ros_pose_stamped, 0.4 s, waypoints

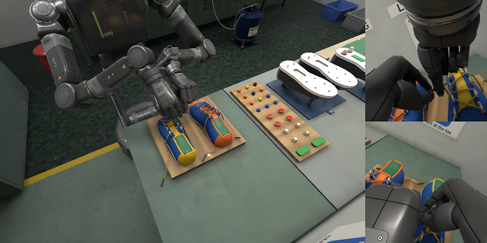R 544 66 111, 15 26 -95, 99 -9 13, 0, tips 15 39 124, 16 55 125, 7 44 68, -10 41 61, -22 40 55. L 538 92 111, 65 -21 -73, -76 -20 -62, 0, tips 15 -40 124, 16 -55 125, 7 -44 66, -10 -42 58, -21 -41 53. Base. Camera 927 -89 604, -56 24 -80, 45 89 -4
right_pose: {position: {x: 0.5438, y: 0.0661, z: 0.1107}, orientation: {x: -0.724, y: -0.673, z: -0.145, w: 0.043}}
right_gripper: {position: 0.0000}
right_thumb: {thumb_x: 0.0149, thumb_y: 0.0392, thumb_z: 0.1245}
right_index: {index_x: 0.0162, index_y: 0.0546, index_z: 0.1254}
right_middle: {middle_x: 0.0067, middle_y: 0.0440, middle_z: 0.0681}
right_ring: {ring_x: -0.0098, ring_y: 0.0406, ring_z: 0.0605}
right_little: {little_x: -0.0216, little_y: 0.0403, little_z: 0.0546}
left_pose: {position: {x: 0.5379, y: 0.0916, z: 0.1111}, orientation: {x: -0.698, y: 0.616, z: -0.334, w: 0.148}}
left_gripper: {position: 0.0000}
left_thumb: {thumb_x: 0.0154, thumb_y: -0.0396, thumb_z: 0.1243}
left_index: {index_x: 0.0162, index_y: -0.0553, index_z: 0.1255}
left_middle: {middle_x: 0.0066, middle_y: -0.0442, middle_z: 0.0658}
left_ring: {ring_x: -0.0100, ring_y: -0.0419, ring_z: 0.0583}
left_little: {little_x: -0.0215, little_y: -0.0409, little_z: 0.0528}
base: {forward: 0.0000, left: 0.0000, turn_left: 0.000}

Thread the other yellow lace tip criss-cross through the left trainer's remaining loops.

right_pose: {position: {x: 0.5438, y: 0.0662, z: 0.1107}, orientation: {x: -0.725, y: -0.672, z: -0.145, w: 0.043}}
right_gripper: {position: 0.0021}
right_thumb: {thumb_x: 0.0148, thumb_y: 0.0328, thumb_z: 0.1244}
right_index: {index_x: 0.0152, index_y: 0.0599, index_z: 0.1254}
right_middle: {middle_x: 0.0067, middle_y: 0.0421, middle_z: 0.0719}
right_ring: {ring_x: -0.0097, ring_y: 0.0399, ring_z: 0.0655}
right_little: {little_x: -0.0211, little_y: 0.0397, little_z: 0.0590}
left_pose: {position: {x: 0.5378, y: 0.0916, z: 0.1111}, orientation: {x: -0.698, y: 0.616, z: -0.334, w: 0.148}}
left_gripper: {position: 0.0006}
left_thumb: {thumb_x: 0.0168, thumb_y: -0.0465, thumb_z: 0.1222}
left_index: {index_x: 0.0170, index_y: -0.0494, index_z: 0.1232}
left_middle: {middle_x: 0.0065, middle_y: -0.0440, middle_z: 0.0660}
left_ring: {ring_x: -0.0104, ring_y: -0.0414, ring_z: 0.0582}
left_little: {little_x: -0.0207, little_y: -0.0400, little_z: 0.0534}
base: {forward: 0.0000, left: 0.0002, turn_left: 0.000}
